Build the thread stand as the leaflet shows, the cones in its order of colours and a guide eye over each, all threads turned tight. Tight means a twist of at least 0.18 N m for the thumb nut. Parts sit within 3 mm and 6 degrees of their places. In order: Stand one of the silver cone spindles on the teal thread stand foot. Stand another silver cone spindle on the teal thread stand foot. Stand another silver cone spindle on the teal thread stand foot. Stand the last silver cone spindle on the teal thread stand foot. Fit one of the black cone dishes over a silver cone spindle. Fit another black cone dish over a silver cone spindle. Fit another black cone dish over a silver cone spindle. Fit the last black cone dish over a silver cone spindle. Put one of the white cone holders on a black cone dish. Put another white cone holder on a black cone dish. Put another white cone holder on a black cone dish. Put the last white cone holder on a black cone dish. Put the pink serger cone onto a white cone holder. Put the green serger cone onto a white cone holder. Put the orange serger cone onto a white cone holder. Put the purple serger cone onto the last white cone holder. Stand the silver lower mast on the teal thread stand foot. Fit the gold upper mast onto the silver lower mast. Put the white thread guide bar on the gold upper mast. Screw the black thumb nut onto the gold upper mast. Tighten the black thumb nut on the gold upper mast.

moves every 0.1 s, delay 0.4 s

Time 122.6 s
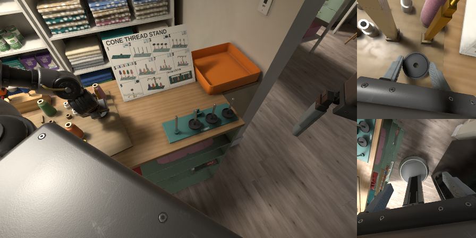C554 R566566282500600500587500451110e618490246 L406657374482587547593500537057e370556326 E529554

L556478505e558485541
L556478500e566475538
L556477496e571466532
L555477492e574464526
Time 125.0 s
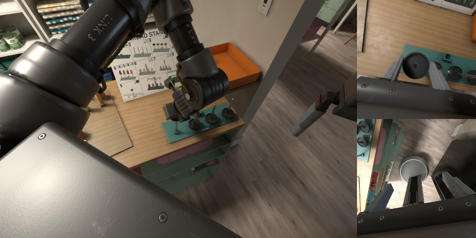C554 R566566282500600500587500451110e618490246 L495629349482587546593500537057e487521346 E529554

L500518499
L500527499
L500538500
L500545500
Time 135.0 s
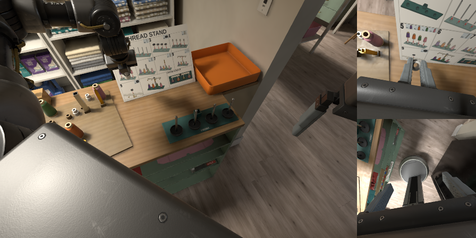C554 R566566282500600500587500451110e618490246 L444619400487588545596500528017e399537350 E529554

L574496488500503499500e573489504
L572496486e569493499
L573496484500503500500e572490493
L571496482e571492488
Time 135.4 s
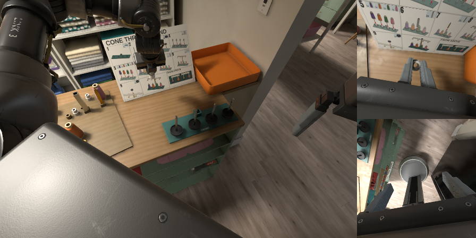C554 R566566282500600500587500451110e617490246 L472617398488588545597500526017e427530358 E529554

L571495481500503500500e568496484
L571496478e565502481
L570496477501503499500e562504478
L570497475e561507474
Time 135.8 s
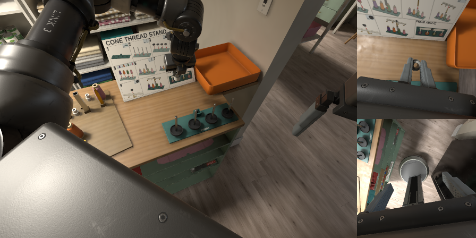C554 R566566282500600500587500451110e617490246 L500616393490588546597500523017e455525358 E529554

L567500474501502500500e559510470
L563506473500502500500e557513467
L552514477500502500500e546518471
L538519483
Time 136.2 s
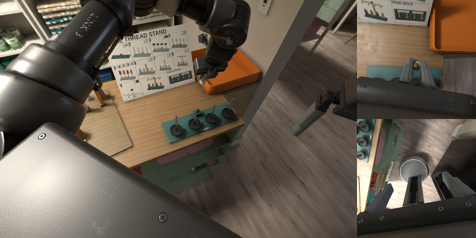C554 R566566282500600500587500451110e617490246 L527614385491588546598500520017e481525351 E529554

L521521491
L509518496
L502512500
L499505500
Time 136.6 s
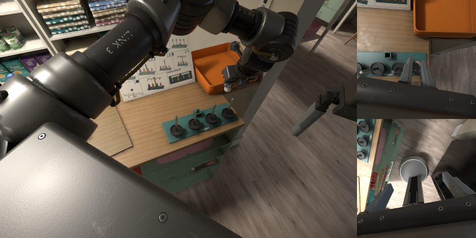C554 R566566282500600500587500451110e617490246 L551616376492588546598500517017e502530339 E529554

hold
hold
hold
L500503500
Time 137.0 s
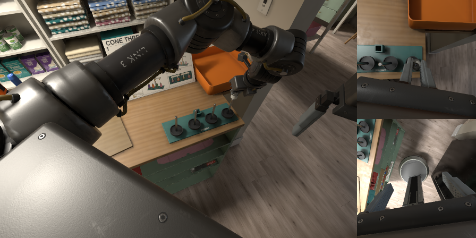C554 R566566282500600500587500451110e617490246 L557623373492588547599499517017e508537335 E529554

L499509500
L499518500
L500526500
L501536500
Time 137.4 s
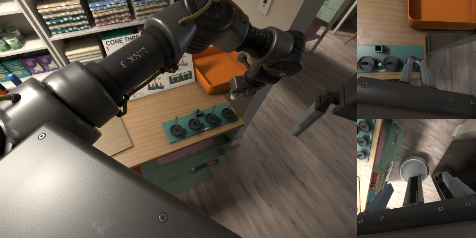C554 R566566282500600500587500451110e617490246 L557624373493588547599499517017e508537336 E529554

L501543500
L500546500
L500541500e501537497
L499532500
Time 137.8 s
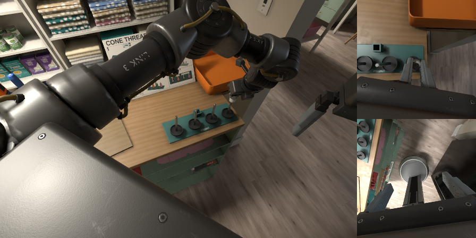C554 R566566282500600500587500451110e618490246 L557629373492588547599500517017e509541336 E529554

L499521500
L499511500
L500504499
hold
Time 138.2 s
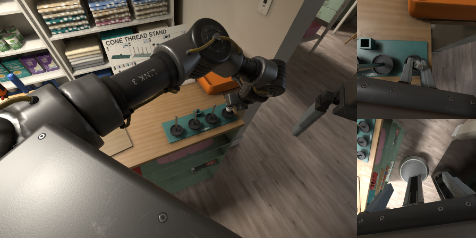C554 R566566282500600500587500451110e617490246 L557646373492588546599500517017e511554334 E529554

hold
hold
L500500500500501500513
hold
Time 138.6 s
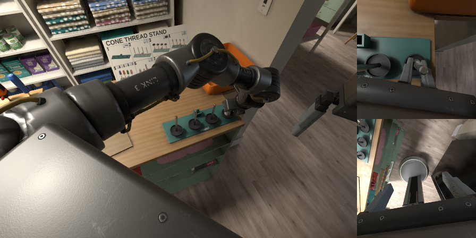C554 R566566282500600500587500451110e618490246 L557652373492588547599499517017e511560333 E529554

L500500500500500500500
hold
L500500500
hold
L500494500
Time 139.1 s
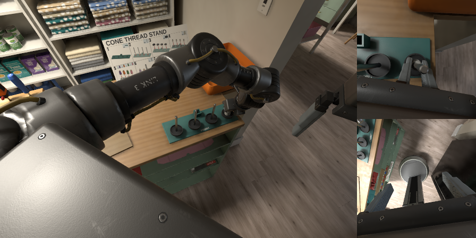C554 R566566282500600500587500451110e618490246 L557652373493588547599500516028e511559334 E529554

L500482500
L500465500
L499450500
L497443500
L493445500500501500500e487455509
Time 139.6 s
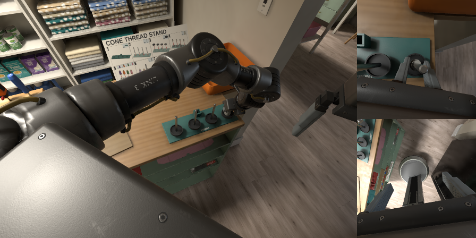C554 R566566282500600500587500451110e617490246 L557650373493588547599499517030e511559333 E529554

L483454501500502500506e481453511
L472463501499503500500e473453514
L458474501499504500500e462460520
L446484501499505501500e451469525
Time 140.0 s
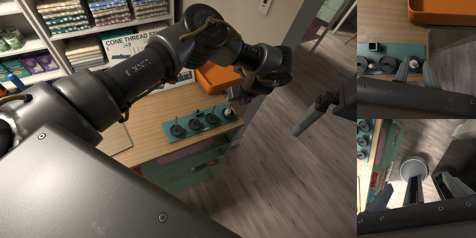C554 R566566282500600500587500451110e617490246 L557632373493588547599499516030e508547337 E529554

L437492501498506501500
L430498501498506501500
L427501501498507500500
L425502501499507500500
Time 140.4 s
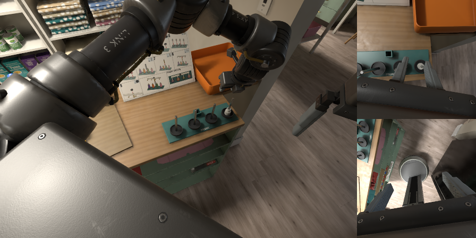C554 R566566282500600500587500451110e617490246 L545618374495588547599499512036e498529342 E529554

L425501501499508500500e426493515
L425501501499507501500e422497511
L426501500499507501500e416506507
L427501500499507500500e411510500
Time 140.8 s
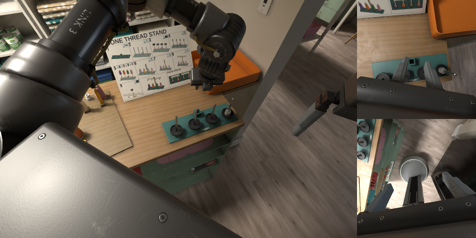C554 R566566282500600500587500451110e617490246 L519617374499589546600499502036e474523353 E529554

L426501501499508500500
L427501501500508500500
L427501501500507500500
L427501500500507500500
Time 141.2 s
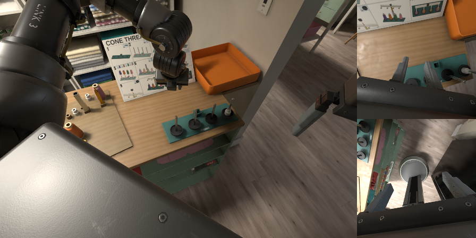C554 R566566282500600500587500451110e618490246 L490618374504589545600500493036e444522358 E529554

L427500501500507500500
L428501501500508500500
L426501501500508501500
L427501500500507501500
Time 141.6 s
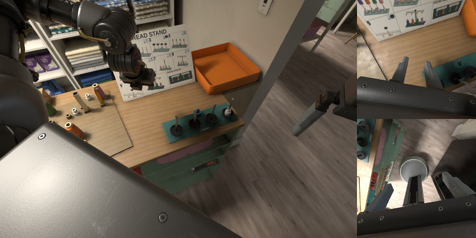C554 R566566282500600500587500451110e618490246 L462618375509589544598499482036e407528351 E529554

L426501500501507500500
L428501501501507500500e463539432
L427501501501508500500e474523440
L426500501501508501500e481509449
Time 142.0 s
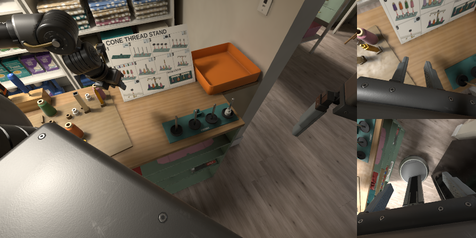C554 R566566282500600500587500451110e618490246 L434618375513589543596499472036e372543329 E529554

L429502501501507501500e486503458
L434505501501507501500
L442512501501506500500
L452520501501505500500
